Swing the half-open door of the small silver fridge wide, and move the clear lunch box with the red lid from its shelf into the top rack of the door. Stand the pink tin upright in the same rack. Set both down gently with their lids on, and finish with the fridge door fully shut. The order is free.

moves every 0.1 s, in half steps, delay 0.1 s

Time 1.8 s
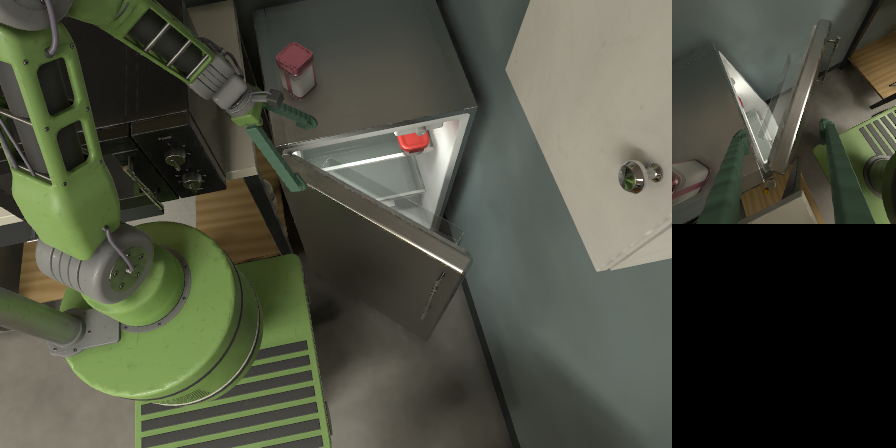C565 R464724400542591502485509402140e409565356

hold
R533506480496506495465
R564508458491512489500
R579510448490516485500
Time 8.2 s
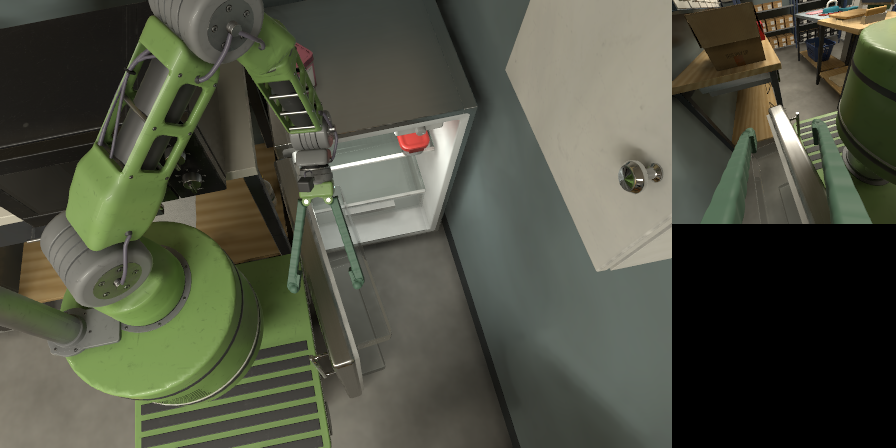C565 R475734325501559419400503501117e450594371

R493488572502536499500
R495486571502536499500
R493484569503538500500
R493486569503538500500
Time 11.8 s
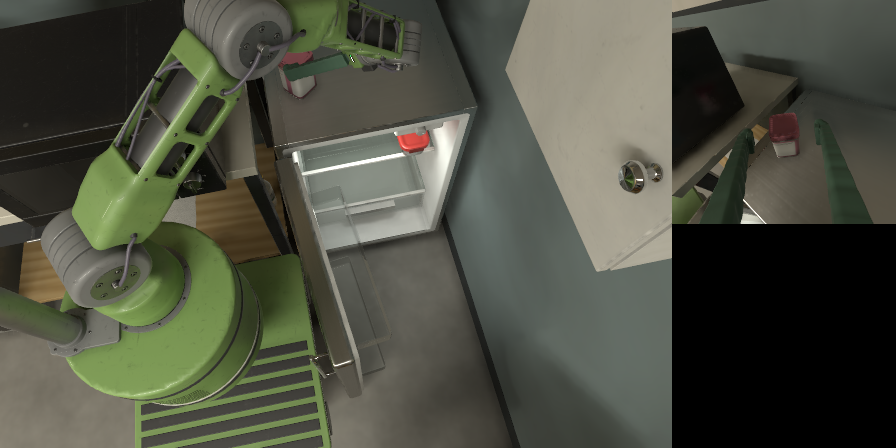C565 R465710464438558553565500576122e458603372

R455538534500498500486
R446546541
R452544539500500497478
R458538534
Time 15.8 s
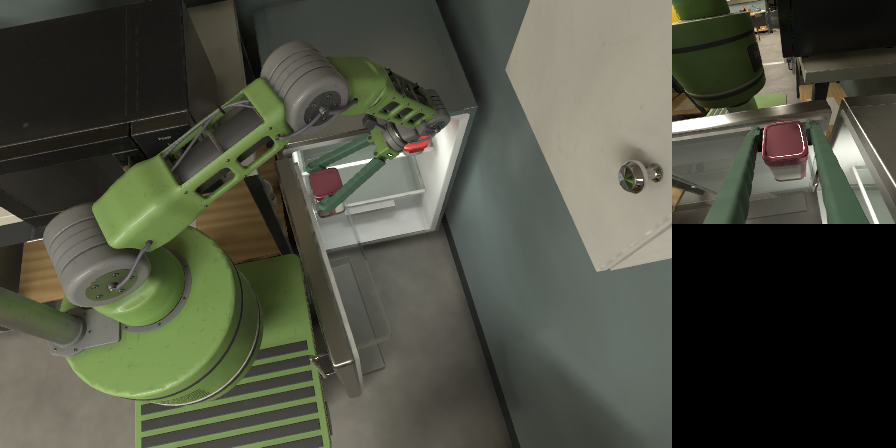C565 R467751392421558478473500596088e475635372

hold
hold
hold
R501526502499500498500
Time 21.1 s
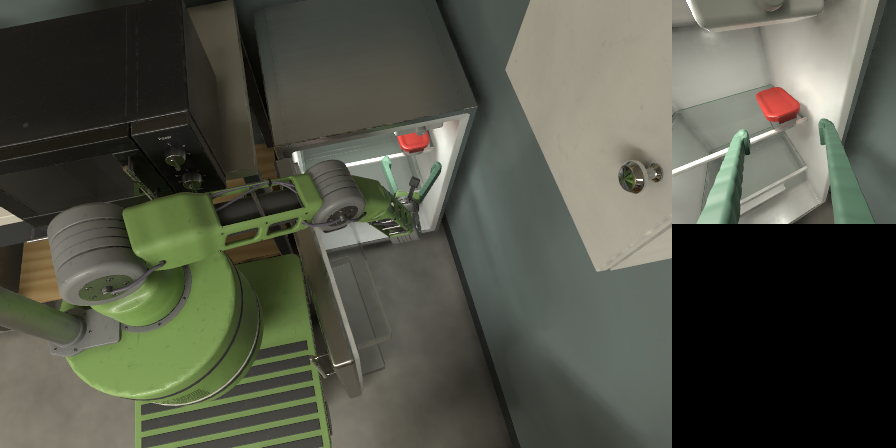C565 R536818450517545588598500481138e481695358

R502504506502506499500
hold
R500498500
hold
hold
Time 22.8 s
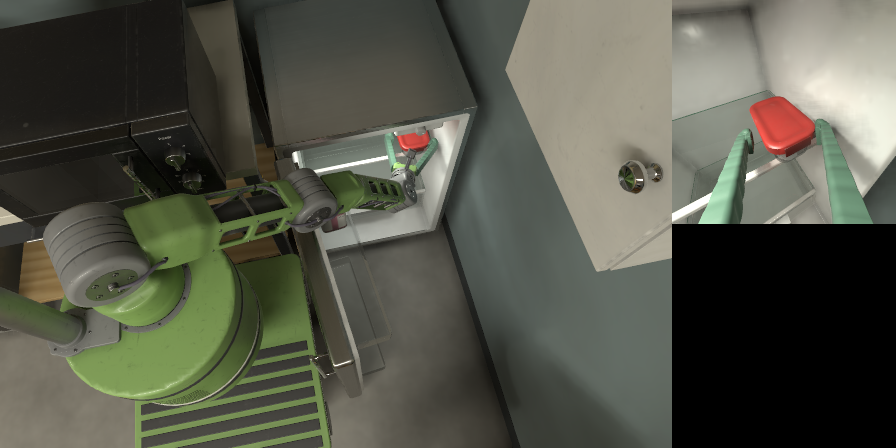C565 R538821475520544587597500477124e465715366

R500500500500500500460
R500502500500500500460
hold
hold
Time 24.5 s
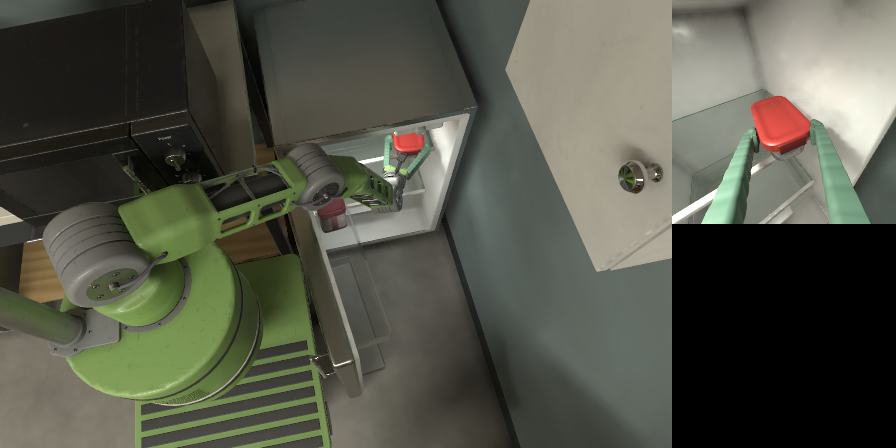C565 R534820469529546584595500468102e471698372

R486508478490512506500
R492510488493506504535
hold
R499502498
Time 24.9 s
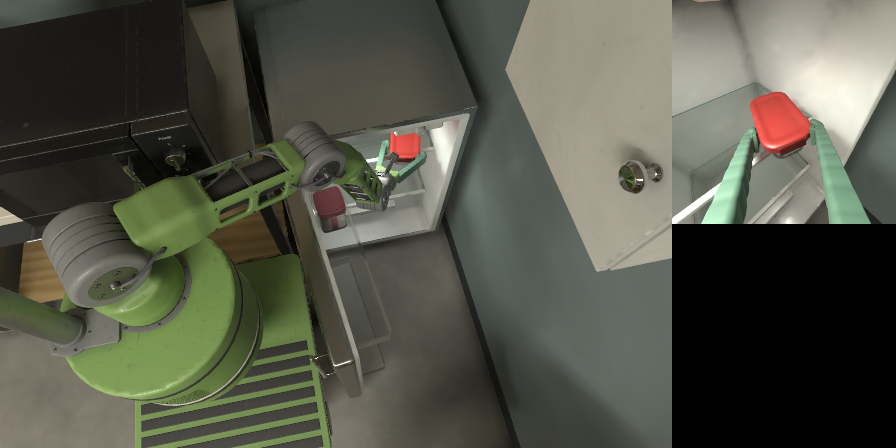C565 R531821464535553577591500459102e471689377

hold
R500500500
hold
hold
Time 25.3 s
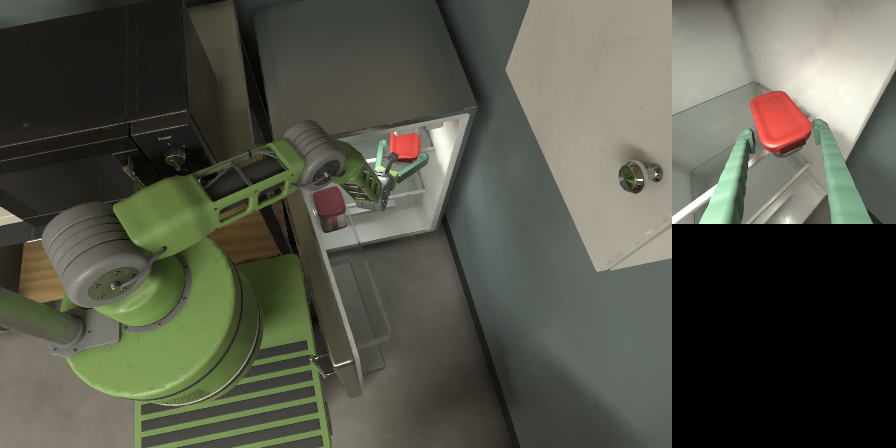C565 R531822464535553577591500459123e471689377

hold
hold
hold
R495508485500502513488
R488516471501506526500
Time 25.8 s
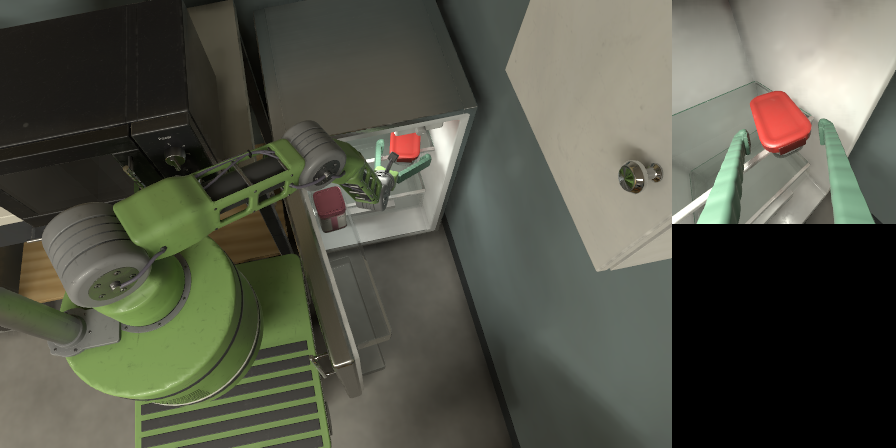C565 R531822464535553577591500459137e471689377

R483514468503506531500
R480512470506506534500
R479506476509508535500
R482500482510508533500
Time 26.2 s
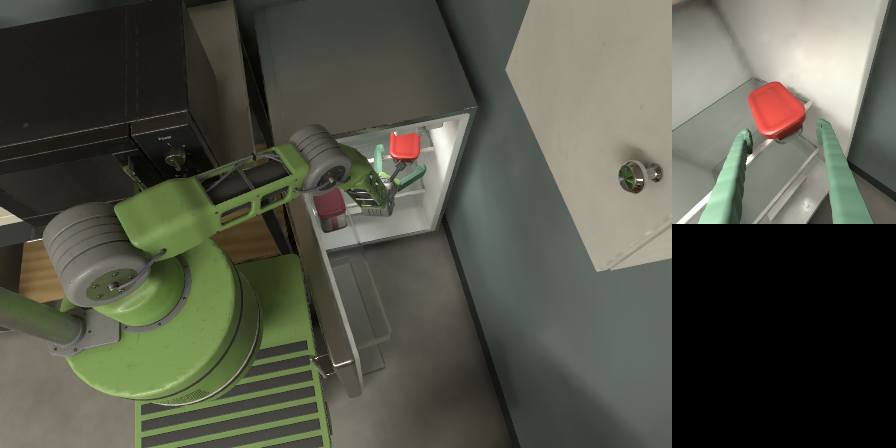C565 R528825458526558577587521455125e475688373

R485498489512508532500
R489496491512510532500
R493494492512512532500
R498492494513514531500
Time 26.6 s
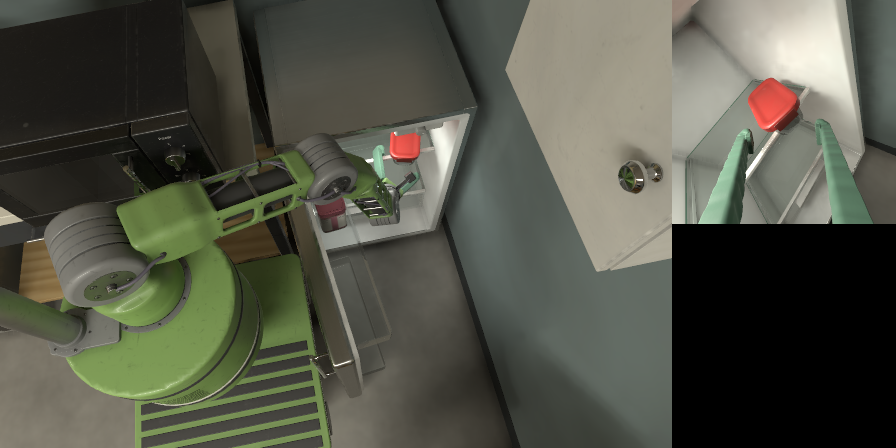C565 R524824454517557580575546452125e477689368

R499494493512514532500
R502496493511514531500
R506496492508516530500
R506496492508518530500
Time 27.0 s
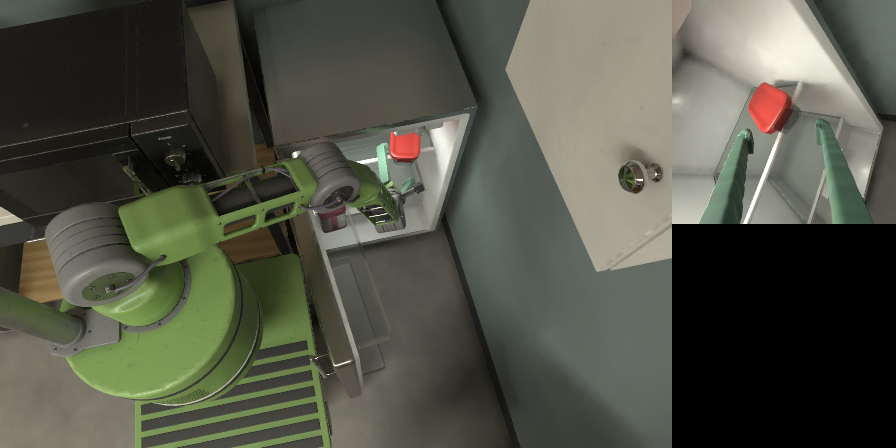C565 R524823453513554583558564450125e478691365

R508496493508516530500
R509498492506516532480
R511498491506516532500
R511496491506516532500
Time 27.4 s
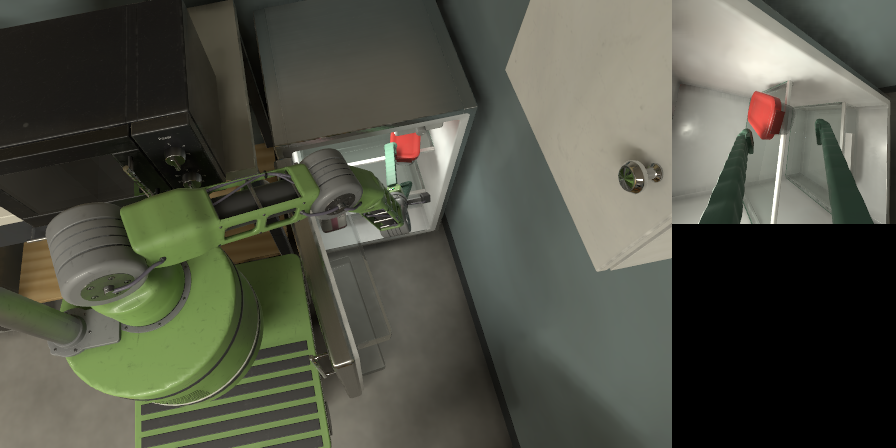C565 R526822451511552585534578448125e479692362

R512496492506516532500
R513496494506516529500
R510498494505514524500
R509498495503510519500
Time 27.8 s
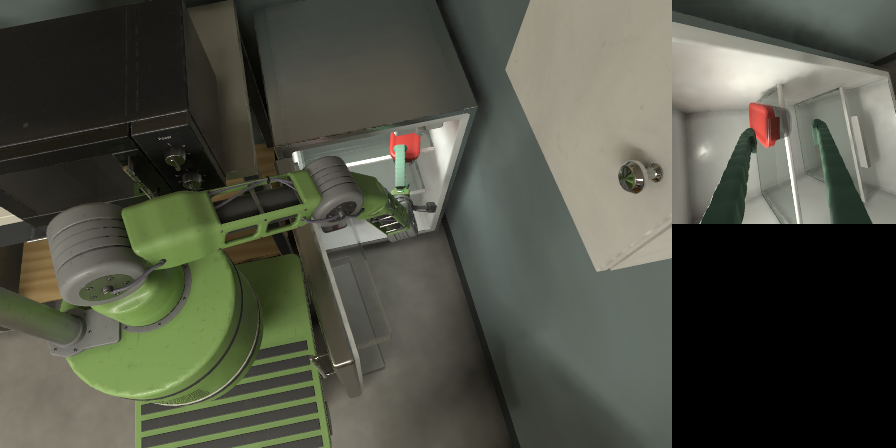C565 R528821449509550586505586449109e480695359

hold
R500500500501502502500
hold
R500502500500500500500
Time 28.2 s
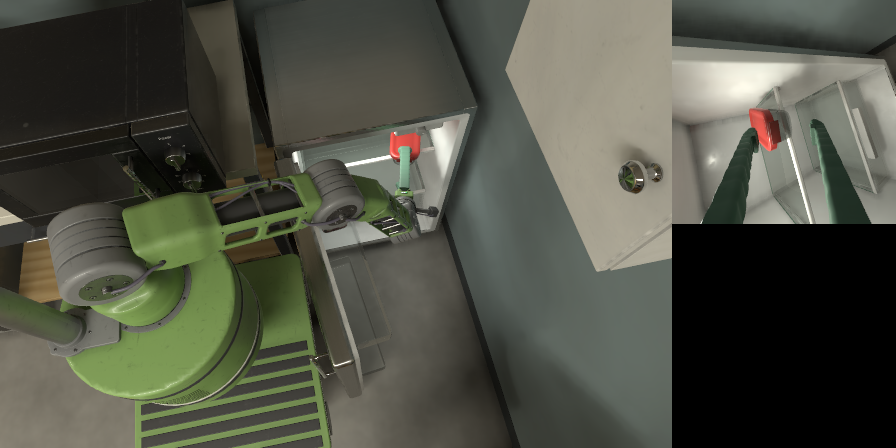C565 R530821449509550586495587451105e480695358

hold
R500500500
R500500503500500500495
R503502521
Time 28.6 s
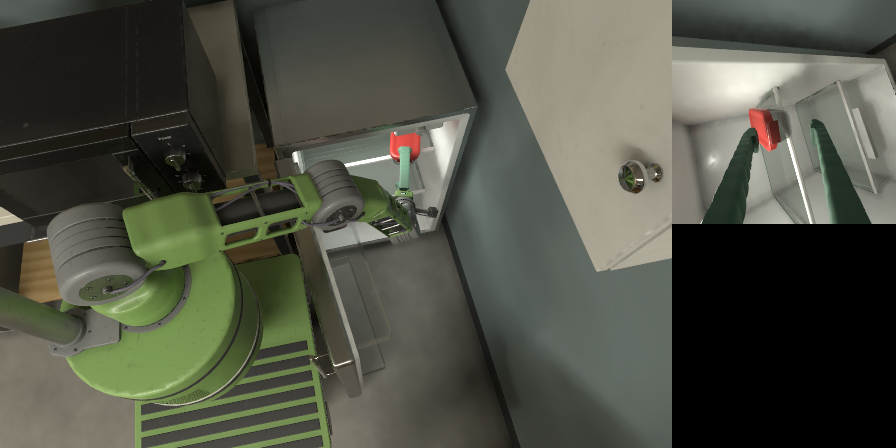C565 R529821449509549586495587451105e480696358

R504506539
R506508547
R506510547
R505510546
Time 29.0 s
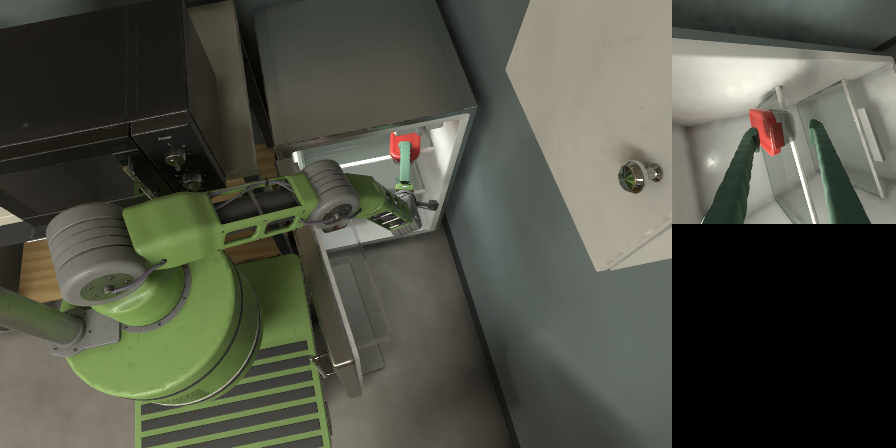C565 R530822456509550586495587451100e477700361

R503508540500500500460
R504502523502500499460
R504498507503502497460
R500498500503502500462
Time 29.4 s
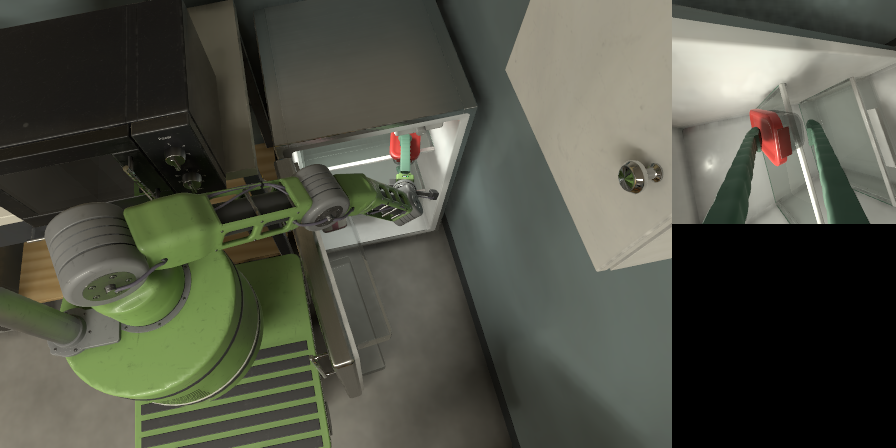C565 R531824464508549586495587451088e472707363

R500498500503500500500
R500498500
R500498500502500499500
R500498500503500500500
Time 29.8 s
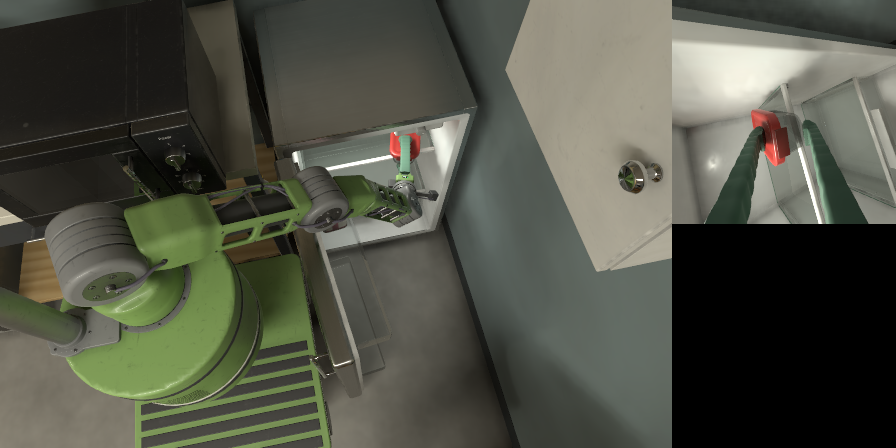C565 R531823464509548587495588453076e472708363

R500496500503500500500
R500492500504500499500
R500486497504500499500
R499472493507500499500
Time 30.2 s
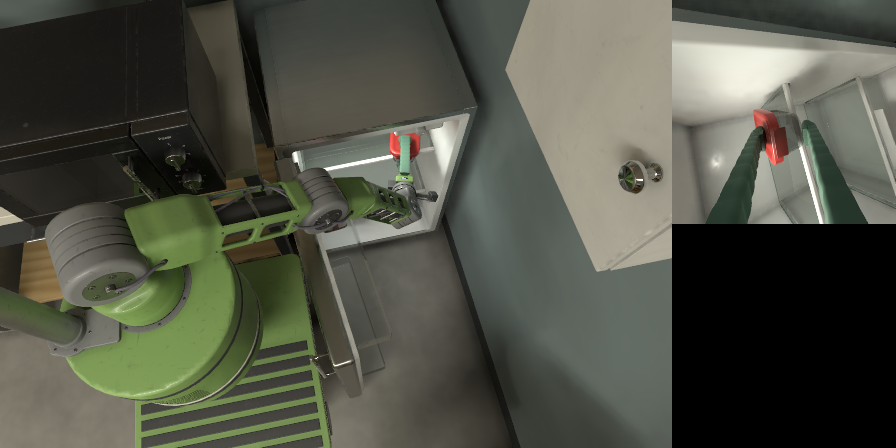C565 R531822464509545589495589455073e472709362

R501460492513500500500
R501456492514500498500
R499460493513500500500
R499474496
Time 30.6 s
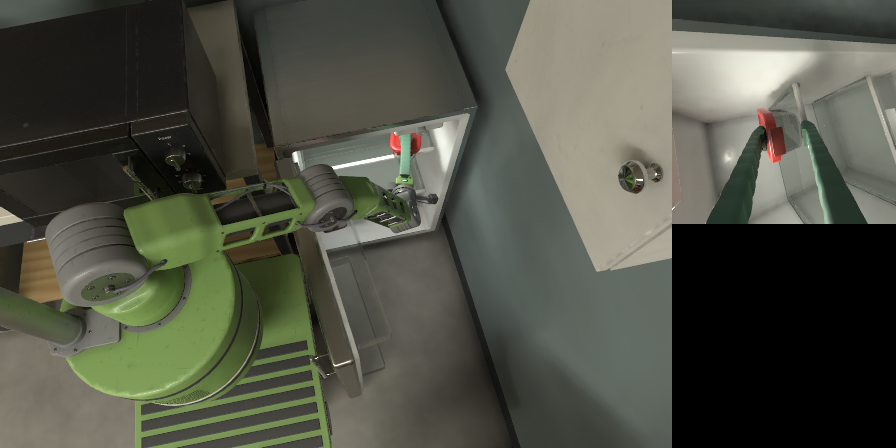C565 R531815462510538592496593463069e475703361

R499492498503498500500
hold
R500500500502500499500
R502498499
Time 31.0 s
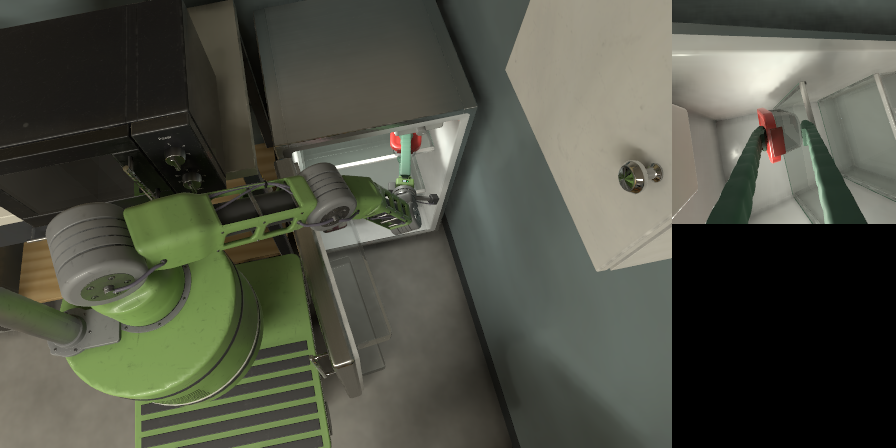C565 R531812462509535593496594465069e476702361

hold
hold
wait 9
R494486466501496502500
R488474431501494502500
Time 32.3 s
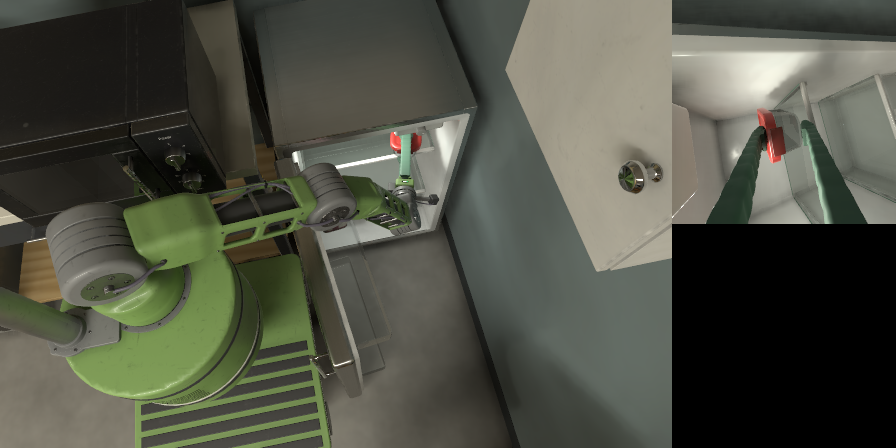C565 R531812462510535593497594466069e476702361

R487464414503492500500
R485464410503490500500
R484462405501490502500
R483460404501490502500
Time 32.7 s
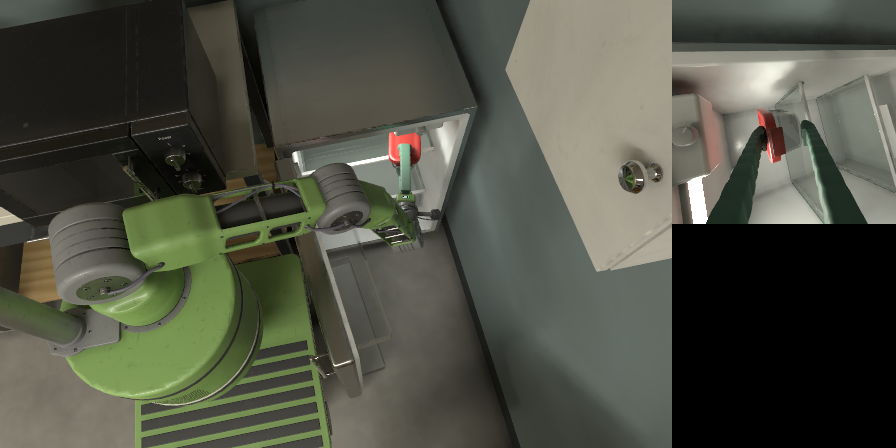C565 R528805444506533594498594467069e484690352

R481460405501490502500
R481460405501490502500
R483460407501490502500
R481458408501492502500
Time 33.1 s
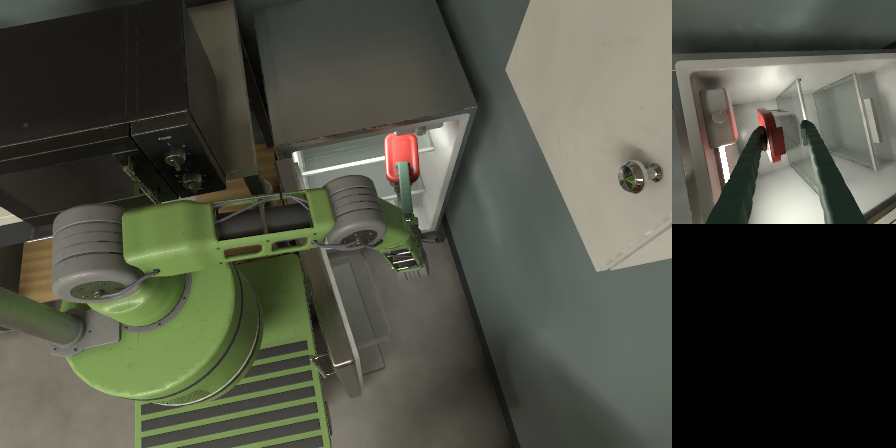C565 R525796423500533594500594467069e491678338

R481456408500492500500
R480454409500492500500
R480452409501490502500
R477452409501490502500
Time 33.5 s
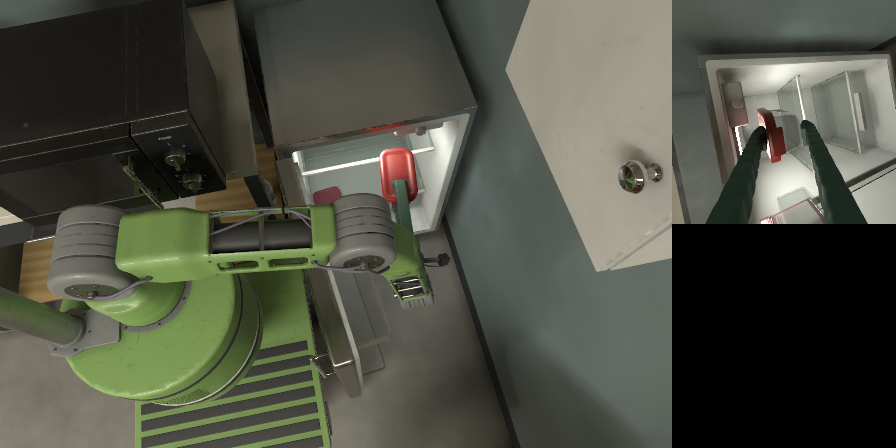C565 R521787403496533594501594467069e495667323

R477450409500492500500
R477448412500492500500
R475448413501490502500
R474450414501490502500
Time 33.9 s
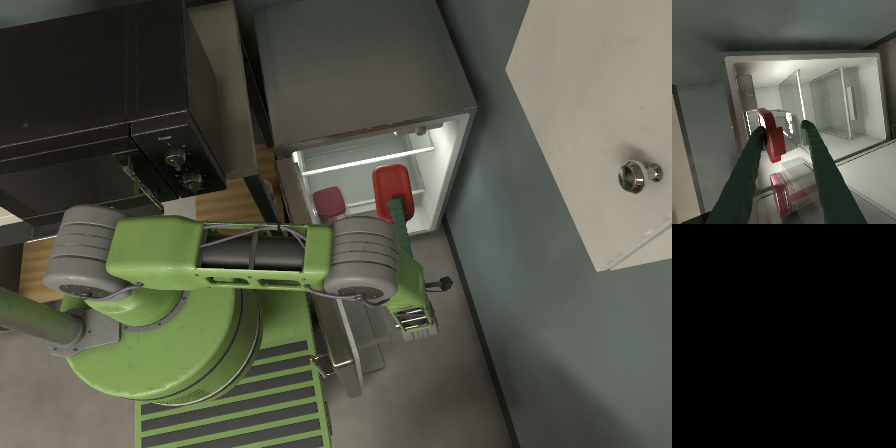C565 R516776383492534594503594466069e495656308

R471450414500490500500
R465452414500490500500
R455458417500488500500
R443466422498486501500
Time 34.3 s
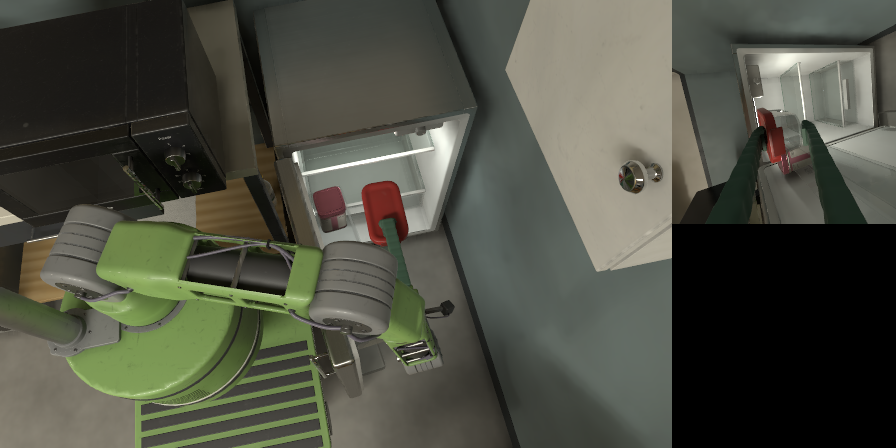C565 R510765364486534593505594466069e491645294

R430484434498486501500
R422504446498484501500
R432518464498486501500
R448524479498488501500
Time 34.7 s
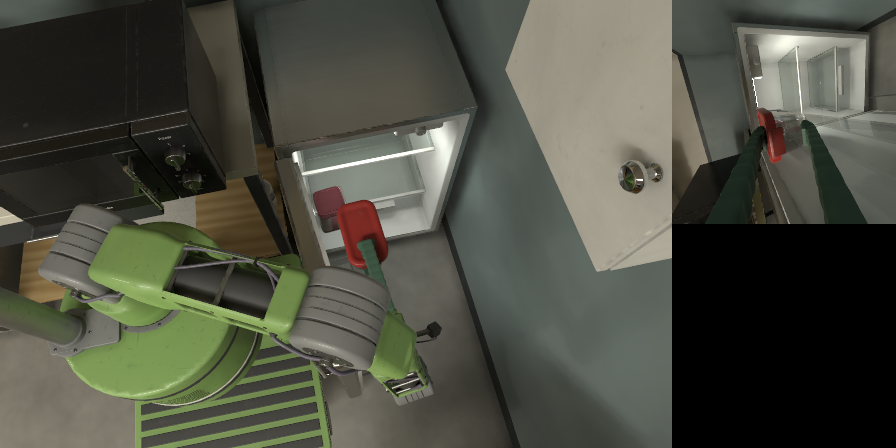C565 R495761349477535591509594466069e487640284

R471518491
R492506497
hold
hold
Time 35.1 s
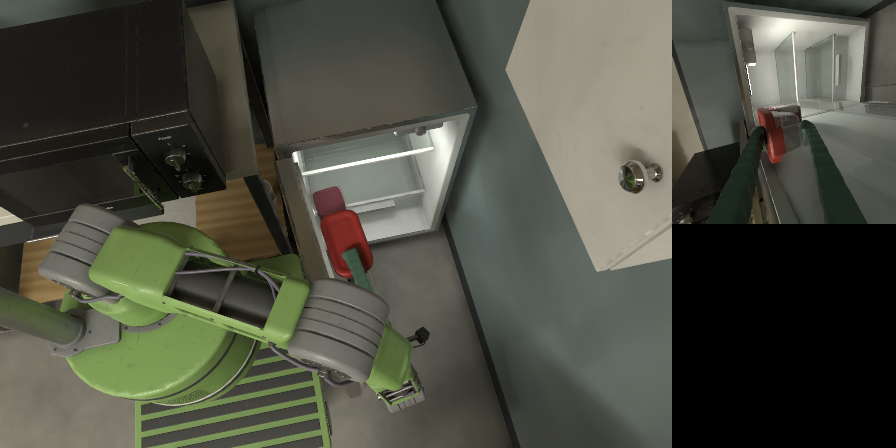C565 R488765346473535589510593466069e487642281

hold
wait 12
R494520500502502499500
R492542499
R496554498
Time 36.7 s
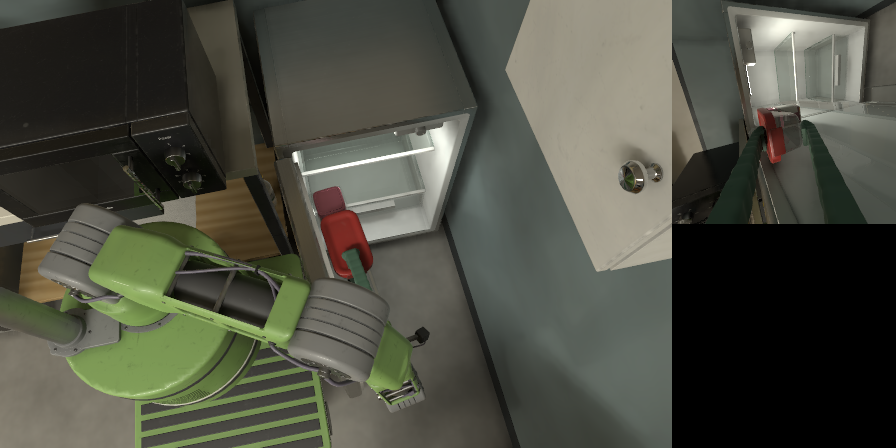C565 R488766346473536589510593466069e487644281

R500556500
R500550500499502498500
R503542500
R503532500
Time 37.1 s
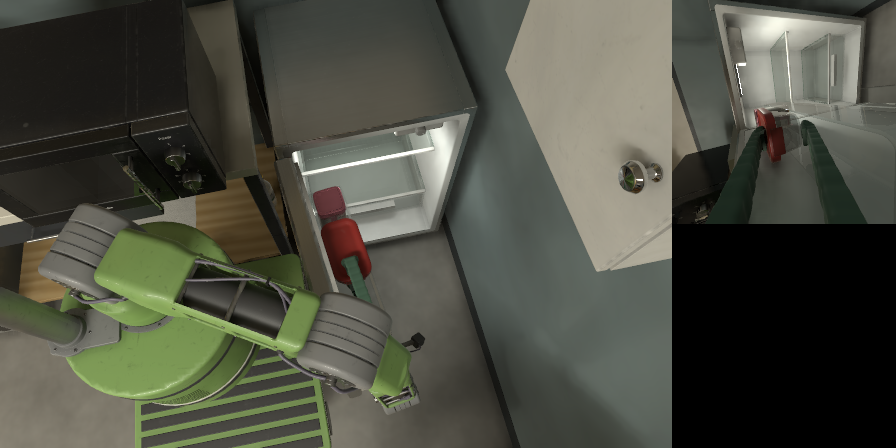C565 R487777346473535590510594467069e488656280

R501522502500500500510
R500510500
hold
hold
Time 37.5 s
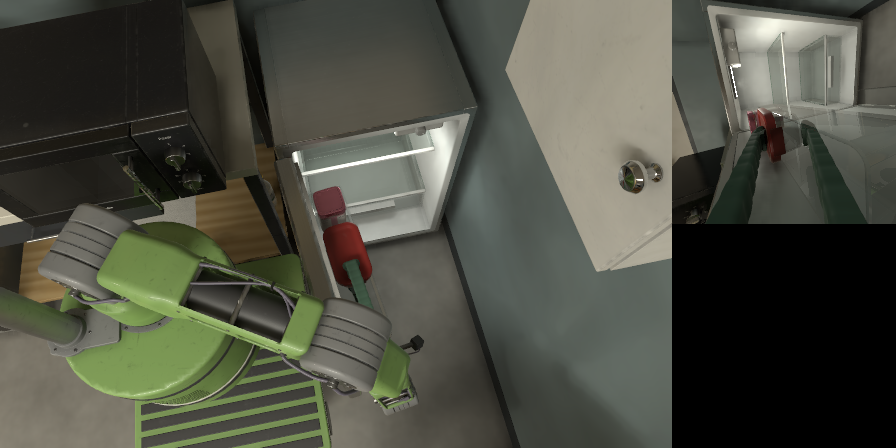C565 R488783346474535590510594467069e488661280

hold
hold
hold
hold
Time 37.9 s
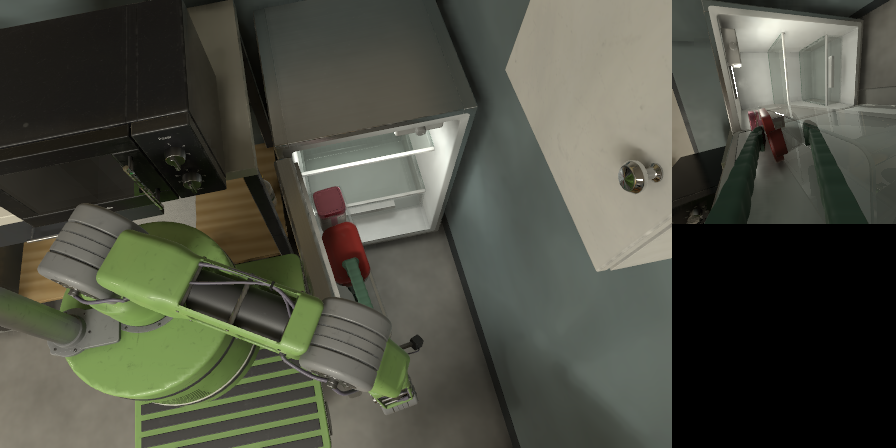C565 R488783347474535590510594467078e488660280

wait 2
R504504489496500498508
R506504479492500497500
R506500476490500498500
R507496478490500498500
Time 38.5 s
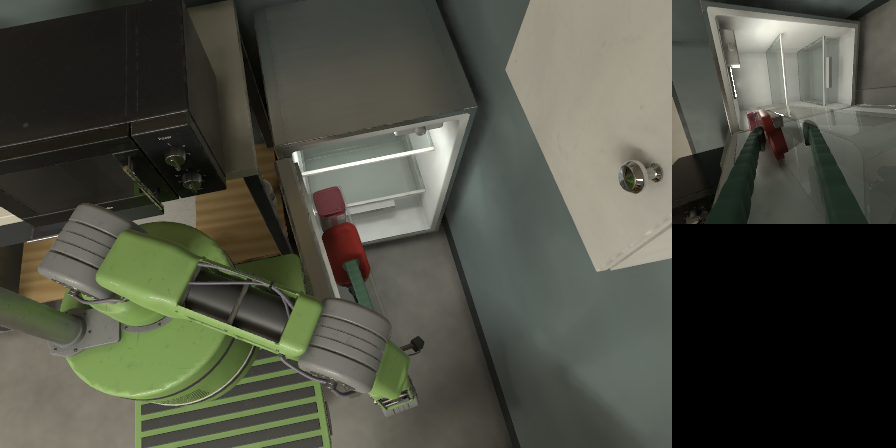C565 R488783345475537589511593464078e488658279

R509492477489500496500
R508482475489500496500
R508464469489498496500
R508446467489498496500
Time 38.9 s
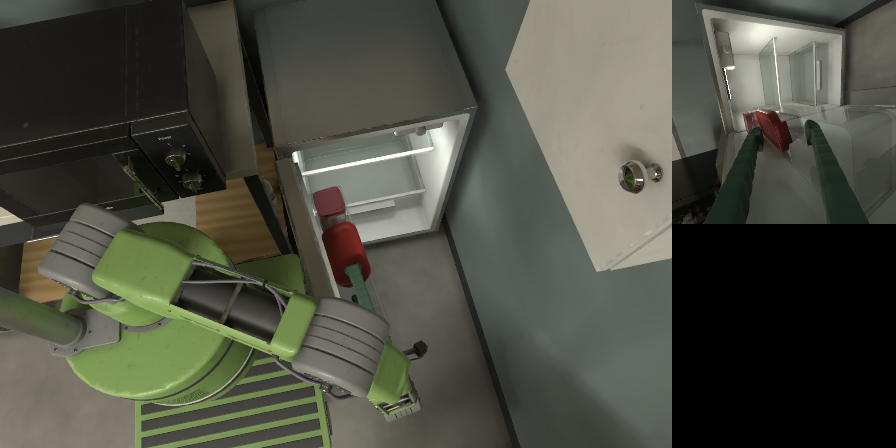C565 R490781340476545586512590457086e487650278

R509428471490500498500
R508412475492500499460
R503404479493500495460
R497400481495504491460
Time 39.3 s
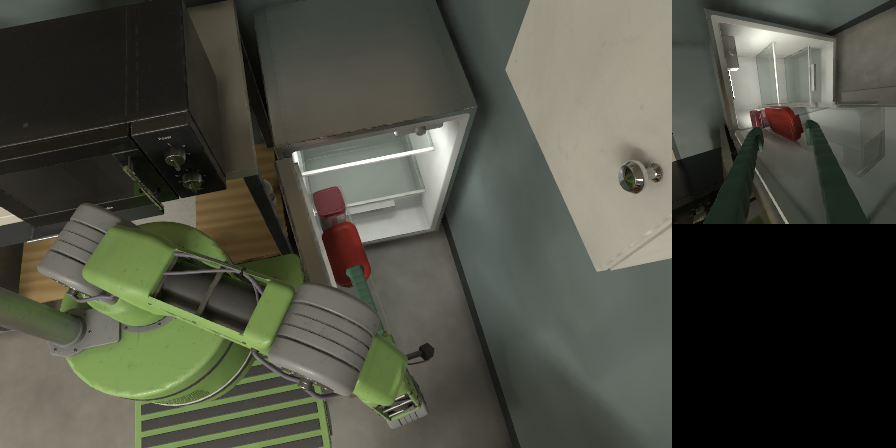C565 R492765333477552582515585450086e482631277

R490400482497506487500
R480402483498508486500
R463412479498510486460
R444426472497512484460
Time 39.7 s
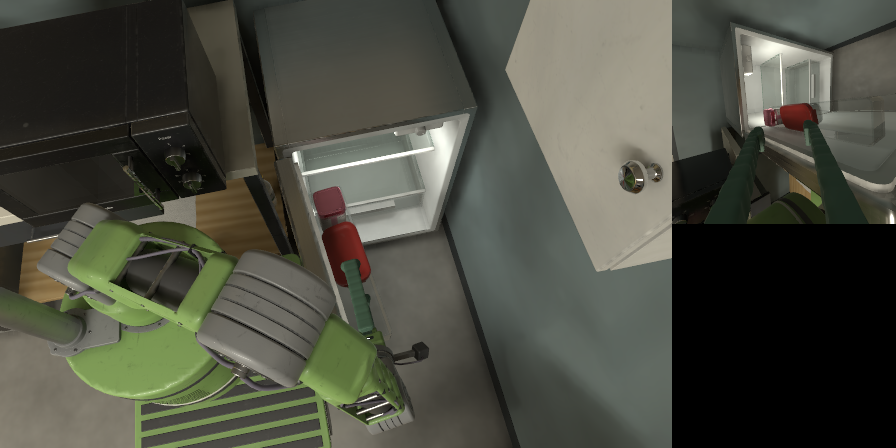C565 R490743329488558581520581445076e469605277

R427450465497512484460
R415476463497510487460
R409500462496510490460
R411522464496510490460
